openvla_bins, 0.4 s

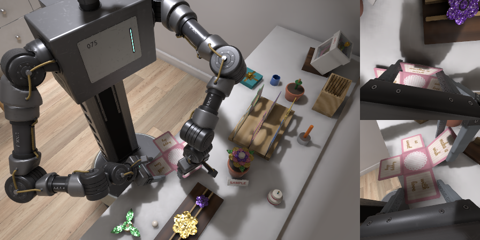R -98 195 1095, 62 6 78, 56 66 -50, 86. L 40 194 1070, -9 48 87, -82 45 -34, 87. Camera 1806, 0 -60 -80

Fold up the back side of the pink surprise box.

128 128 128 128 128 128 187 113 102 127 80 156 107 196
